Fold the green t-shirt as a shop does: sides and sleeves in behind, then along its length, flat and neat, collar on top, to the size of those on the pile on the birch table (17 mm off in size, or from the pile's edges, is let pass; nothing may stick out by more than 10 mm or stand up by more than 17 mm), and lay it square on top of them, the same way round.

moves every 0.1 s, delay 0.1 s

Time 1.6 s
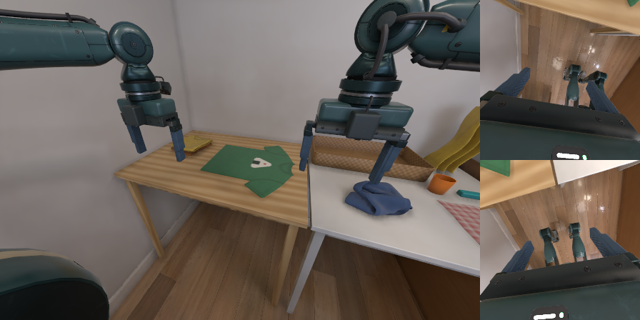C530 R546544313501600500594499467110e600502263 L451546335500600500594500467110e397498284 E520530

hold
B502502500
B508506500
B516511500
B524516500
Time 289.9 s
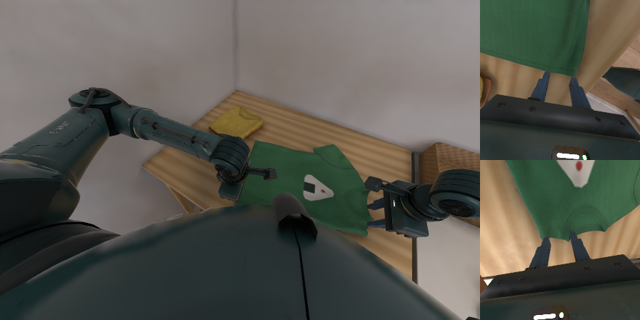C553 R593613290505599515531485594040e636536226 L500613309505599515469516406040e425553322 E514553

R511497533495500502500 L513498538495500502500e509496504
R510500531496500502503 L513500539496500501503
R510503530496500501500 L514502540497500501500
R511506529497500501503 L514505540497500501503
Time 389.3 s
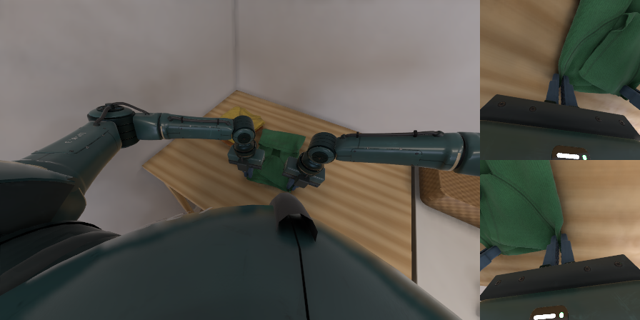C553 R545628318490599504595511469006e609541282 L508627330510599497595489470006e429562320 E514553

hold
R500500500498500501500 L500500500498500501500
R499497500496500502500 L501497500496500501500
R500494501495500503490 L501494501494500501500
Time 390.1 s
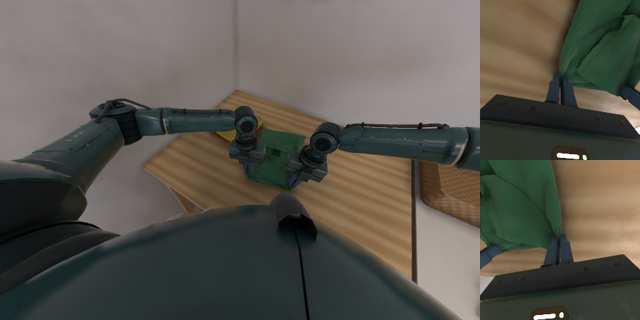C553 R545623318485599493594512468004e610540281 L508623330508599485595488471005e431560321 E514553

R500487502492500505500 L501486502491500502500
R501487502491501505500 L501487503491500502500
R501487502491501505500 L501488503490500502500
R502489502492500504500 L500489503491499502500
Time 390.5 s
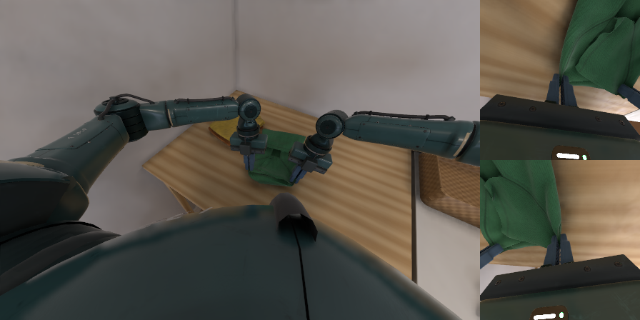C553 R545617319478595480593514465004e610540281 L509616331506596472595486473005e434559322 E514553

R502491503493500504500 L500490503492499501500
R501493502494501503500 L500492503493500501500
R501494501495501503500 L500494502495500501500
hold
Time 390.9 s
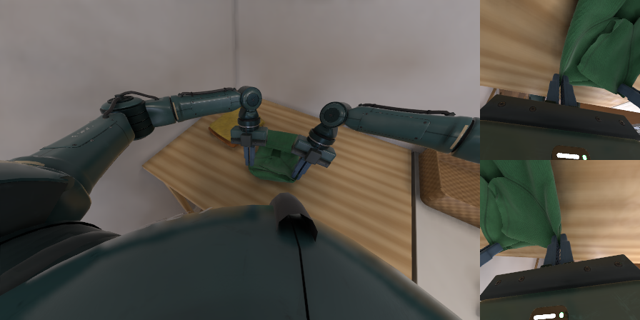C553 R546613320473592471592516463004e609541282 L509612332505592460596484475005e437558323 E514553

R500499500 L500499500499500500500
hold
hold
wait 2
R500498501499500500500 L500498501499500501500
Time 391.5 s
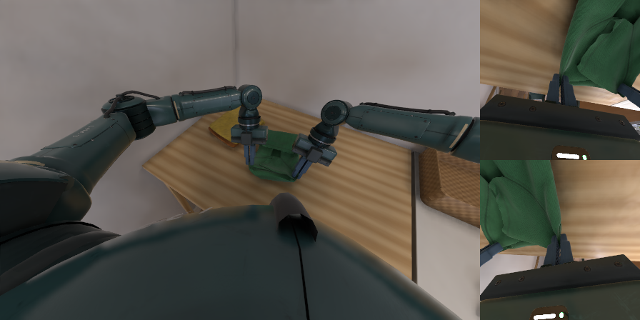C553 R546613320472591470592516463004e609541282 L509612332505591459596484476005e438558323 E514553

R501495503497500501500 L500496502497500501500
R502493504496500501500 L501494504496500501500
R501493504495500501500 L501492504495500502500
R501491504494500502500 L502491504495500502500
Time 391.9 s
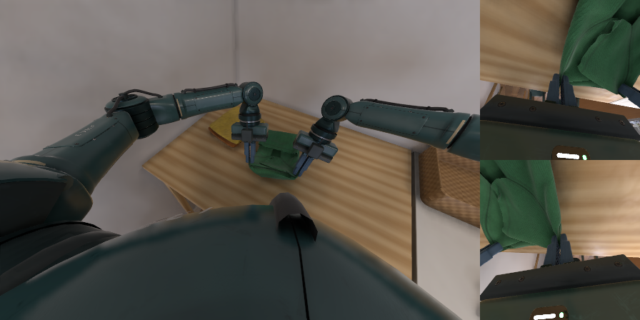C553 R546611321471589466591515463004e608541283 L509610334503589455596484477005e440557324 E514553

R502490505494500502500e493497506 L502490505494500502500
R502490505494500502500e492497507 L501490505494500503500
R502490505494500502500 L501490505494500503500
R501490504494500502500 L502491504494500502500
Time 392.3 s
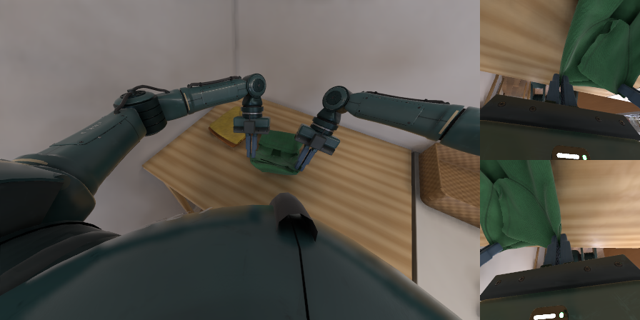C553 R547606323468585457591514461004e605540285 L510605336500585447597486478005e445555324 E514553

R501491504495500502500 L502492504495500501500
R501493504496500502500 L501493503496500501500
R501495503496500501500 L500494503497500502500
R501497501
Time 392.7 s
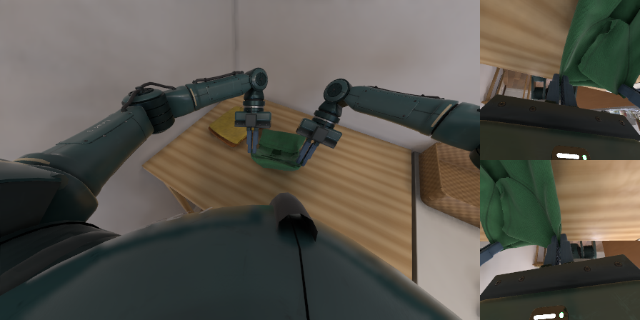C553 R547603325466580451591514460004e602541287 L510602337499580441597486479005e450554325 E514553

hold
hold
hold
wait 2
R499503497 L499502497
